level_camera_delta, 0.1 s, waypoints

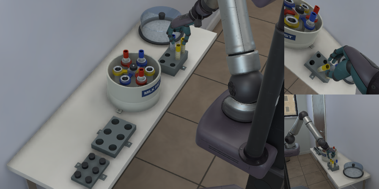R 149 1225 1544, 0 100 0, -96 0 29, 28, tips 15 25 125, 24 68 125, 6 68 125, -10 40 66, -22 39 60. Base. Camera 1365, 0 71 71, 100 0 0

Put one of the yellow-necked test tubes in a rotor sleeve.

R500516499500499500501t500500500i500501500m500500500r500500500l500500500
